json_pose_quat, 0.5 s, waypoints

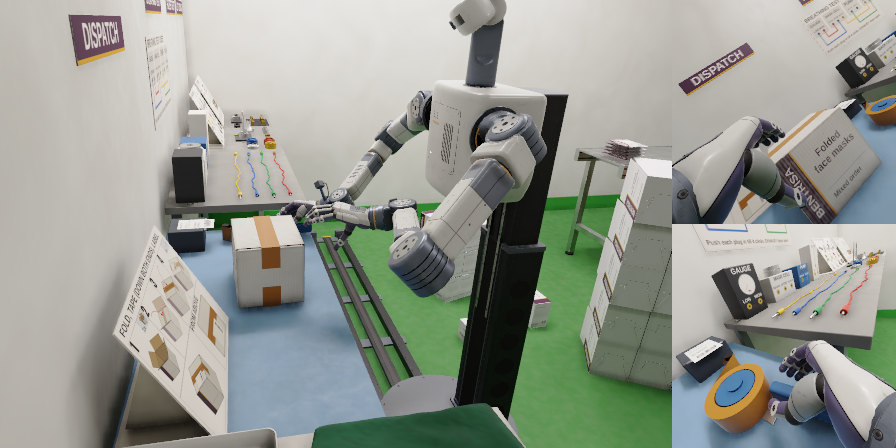R 489 -432 55, 79 18 -58, 29 -95 10, 42, tips 15 18 124, 21 75 126, 4 75 125, -12 76 121, -28 78 110. L 424 -36 184, 62 -24 -75, -69 27 -67, 88, tips 15 5 124, 21 -98 126, 4 -98 125, -13 -99 122, -28 -98 105. Base. Camera 655 1130 702, -20 -90 -38, -98 21 3
{"right": {"position": [0.489, -0.432, 0.055], "rotation": [0.021, -0.876, -0.153, -0.456], "gripper": 0.042, "thumb": [0.015, 0.018, 0.124], "index": [0.021, 0.075, 0.126], "middle": [0.004, 0.075, 0.125], "ring": [-0.012, 0.076, 0.121], "little": [-0.028, 0.078, 0.110]}, "left": {"position": [0.424, -0.036, 0.184], "rotation": [0.201, -0.526, 0.772, -0.294], "gripper": 0.088, "thumb": [0.015, 0.005, 0.124], "index": [0.021, -0.098, 0.126], "middle": [0.004, -0.098, 0.125], "ring": [-0.013, -0.099, 0.122], "little": [-0.028, -0.098, 0.105]}, "base": [0.000, 0.000, 0.000]}

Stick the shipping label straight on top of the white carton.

{"right": {"position": [0.511, -0.427, 0.101], "rotation": [-0.046, -0.857, -0.260, -0.443], "gripper": 0.035, "thumb": [0.015, 0.024, 0.124], "index": [0.021, 0.071, 0.125], "middle": [0.004, 0.073, 0.125], "ring": [-0.012, 0.074, 0.121], "little": [-0.028, 0.076, 0.110]}, "left": {"position": [0.424, -0.035, 0.184], "thumb": [0.015, 0.004, 0.124], "ring": [-0.012, -0.099, 0.122], "little": [-0.027, -0.099, 0.106]}}
